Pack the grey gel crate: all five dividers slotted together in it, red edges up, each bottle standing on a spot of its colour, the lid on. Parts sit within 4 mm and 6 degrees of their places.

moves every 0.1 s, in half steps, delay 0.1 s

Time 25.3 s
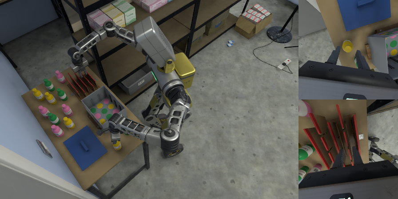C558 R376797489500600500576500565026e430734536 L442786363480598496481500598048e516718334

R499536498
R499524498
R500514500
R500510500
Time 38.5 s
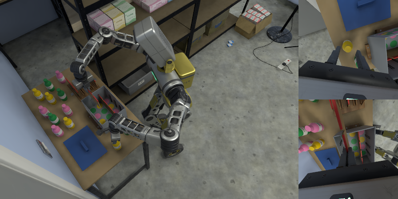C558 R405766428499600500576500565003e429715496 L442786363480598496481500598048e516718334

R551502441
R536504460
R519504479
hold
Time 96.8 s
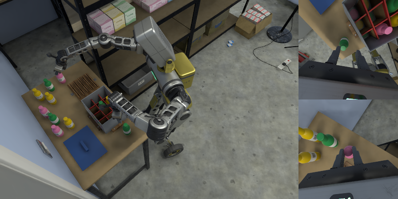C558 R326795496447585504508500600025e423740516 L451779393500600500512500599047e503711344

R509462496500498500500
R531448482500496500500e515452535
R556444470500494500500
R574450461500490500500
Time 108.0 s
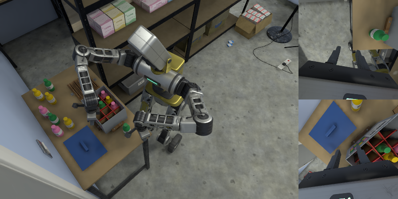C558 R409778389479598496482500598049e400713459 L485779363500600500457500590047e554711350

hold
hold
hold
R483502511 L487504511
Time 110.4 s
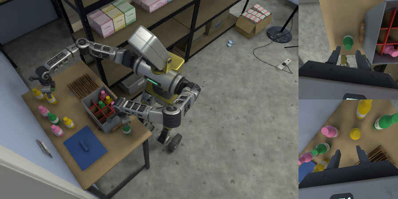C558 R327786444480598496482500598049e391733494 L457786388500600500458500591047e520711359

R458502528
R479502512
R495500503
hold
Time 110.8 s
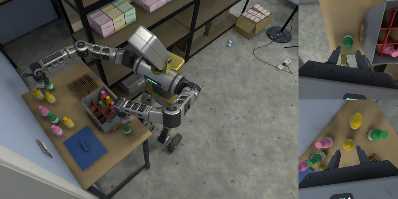C558 R319786449479598496482500598049e391733491 L457786388500600500457500591047e520711359

hold
hold
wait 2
R499520498
R496538497
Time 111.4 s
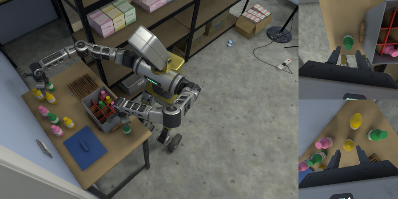C558 R319786449479598496482500598049e391734491 L457786388500600500458500591047e520711359

R496542497
R499534498
R502522499
R500512500
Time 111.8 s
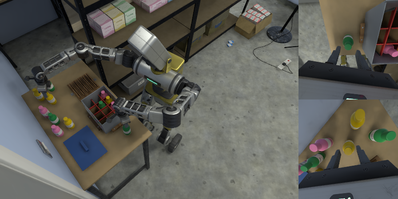C558 R319795449479598496482500598049e390736491 L457786388500600500458500591047e520711359

hold
hold
hold
R500500500500500500472
hold
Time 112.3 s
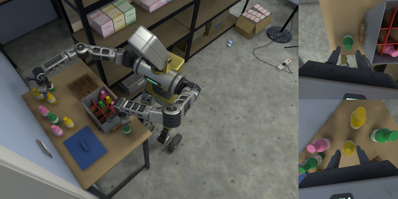C558 R319796449479598496482500598044e390737491 L457786388500600500458500591047e520711359

hold
hold
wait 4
R502490499
R505472497
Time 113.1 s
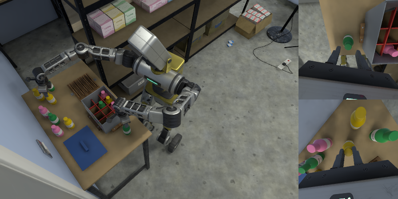C558 R319794449479598496482500598025e390736491 L457786388500600500458500591047e520711359

R521452489
R543440479500502500500
R564440471500506500500
R577446466502508499500
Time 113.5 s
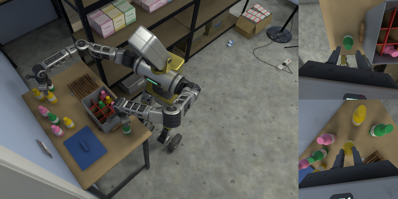C558 R330782444479598497485500599025e392733496 L457786388500600500457500591047e520711359

R586448466499508498500e512480528
R590448469499508498500
R590450473499508498500
R589450478500508500500
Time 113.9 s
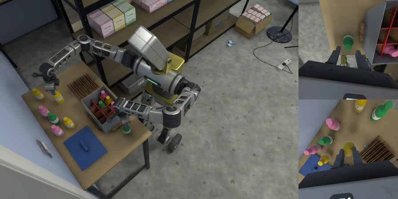C558 R347772438479598498490500600025e394729501 L457786388500600500458500591047e520711359

R591450481500510500500
R593448485499510498500
R596450490499510498500
R597454497501510497500
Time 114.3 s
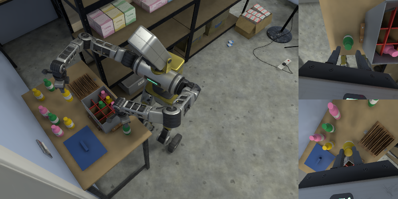C558 R367761435478598499498500600025e395727503 L457786388500600500457500591047e520711359

R598466500501510497500e506480504
R602480503500508500500e506486508
R605490508500508500500e506490508
R604496515501508497500e505490506
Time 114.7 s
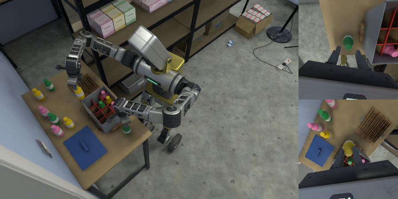C558 R389756436478598501505500600025e396724505 L457787388500600500458500591047e520711359

R589498516501506497500
R567500514501504497500
R543500510
R518500505499502498500
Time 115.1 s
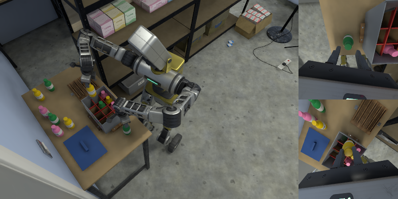C558 R404756439479598502508500600025e397722505 L457786388500600500457500591047e520711359

R504500500
R502500499500500500500
hold
hold
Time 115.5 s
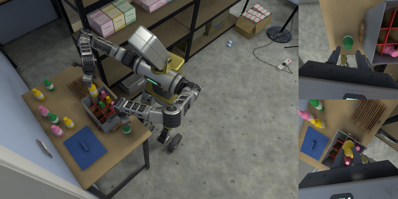C558 R404756439479598502508500600025e397722505 L457786388500600500458500591047e520711359

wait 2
R500520500 L500518500
R498544501502500499500 L499536498
R498564501 L499542498
R500572500 L500534500498500501500
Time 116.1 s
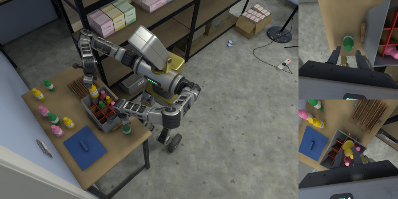C558 R404765439479598502509499600025e396726506 L457793388500600500457500590047e518714358

R501574502 L501522502
R501570502e499518507 L501510502500500500473
R500568500 L500504500
R500564500
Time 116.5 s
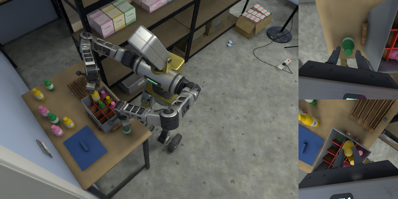C558 R404779440479598503509499600025e395731507 L457796388500600500457500590027e517715358

R500562500
R500554500
R502540499
R502524499
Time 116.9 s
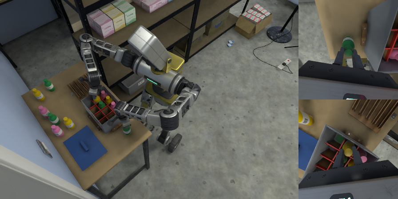C558 R404792440479598503509499600025e395735507 L457796388500600500457500590025e517716358

R500510500 L500490500
R500502500500500500510 L500476500e504482507
R500498500500500500505 L499464503
L497456508
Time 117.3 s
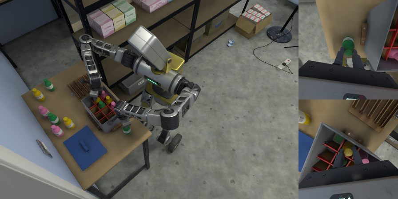C558 R404794439479598502508499600030e394735507 L457791388500600500457500590025e518713359

L495448512
R500496500 L493442513
R500478500 L493440517
R497458499500498500500 L491438522
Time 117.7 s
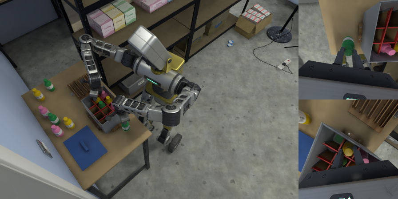C558 R404792439479598502508499600030e395734507 L455779391500600500457500590025e519708361

R488438490500494500500 L489438523
R476428478500488500500 L489438523e496472524
R459450462500478500500 L489440523e495472527
R448480454500468500505 L487442527e491478527
